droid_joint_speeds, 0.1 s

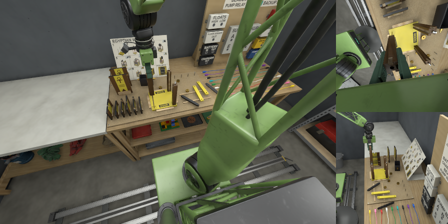R joints -19 2 127 0 51 -71, 488 150 259, 0 0 -100, 100 0 0, 23. Torso joints 546. Camera 11 176 599, 57 -15 -81, -25 -97 0

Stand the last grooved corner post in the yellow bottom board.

[0.00, 0.19, 0.25, 0.00, -0.44, 0.00, 0.88, 0.000]
